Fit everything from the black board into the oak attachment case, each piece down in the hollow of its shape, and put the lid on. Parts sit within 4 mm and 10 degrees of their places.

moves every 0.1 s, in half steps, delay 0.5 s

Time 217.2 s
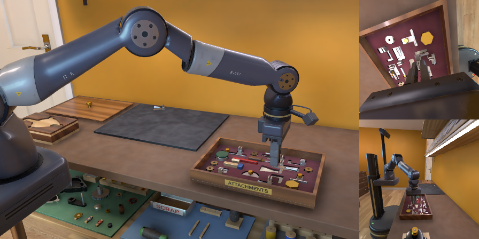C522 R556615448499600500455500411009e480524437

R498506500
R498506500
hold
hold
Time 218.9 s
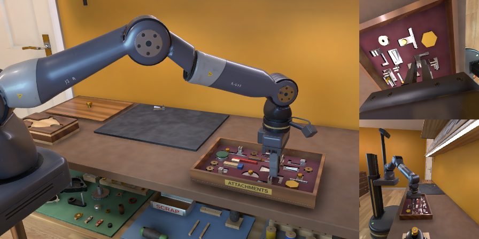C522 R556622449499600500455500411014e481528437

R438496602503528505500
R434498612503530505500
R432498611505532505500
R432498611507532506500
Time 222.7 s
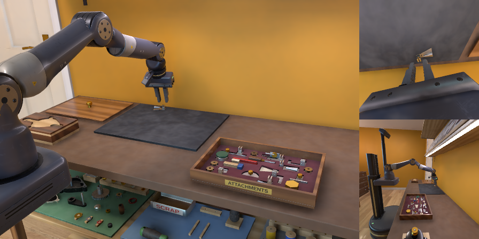C522 R476617589506596529403500522021e436529502

hold
hold
R499498498500500500485
hold
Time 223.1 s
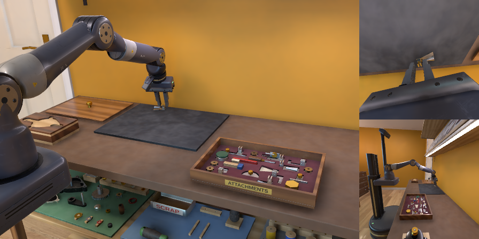C522 R476622588506596529403500522021e436532503

hold
hold
hold
R500498498500500500497
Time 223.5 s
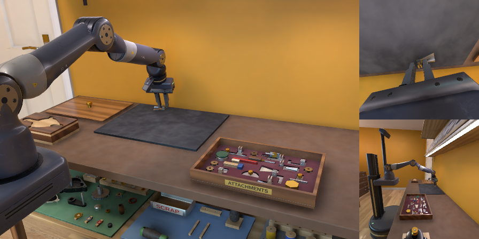C522 R476622588506596529403500522021e436533503

R500498498500500500497
R500498498500500500497
hold
R500496498
R500486498
R500474498
R501462496500502500500
R505456489
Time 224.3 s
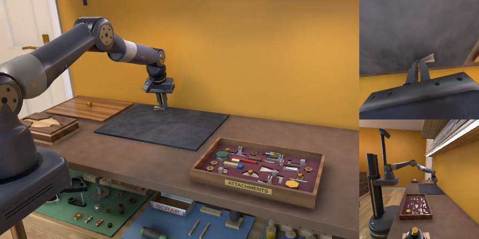C522 R476623588506596528403500522009e436533503

R515458471
R529468449500502500500
R547482425500504500500
R558494405500506500500
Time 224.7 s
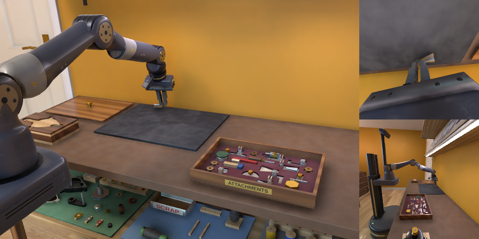C522 R476619588506596528403500523009e436531502

R565498394500506500500
R567498391500504500500
R568498389500504500500
R566498390500506500500
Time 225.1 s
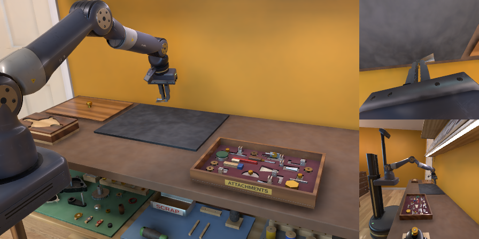C522 R481611580507596528403500524009e437522498

R566498390500506500500
R566498390498506501500
R566498390498506500500
R568498389500506500500
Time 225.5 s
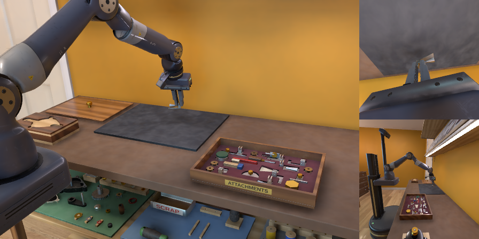C522 R495611558508595529404500528009e444510487

R566498390500506500500
R565500392500506500500
R566498390500506500500
R565498392498504500500
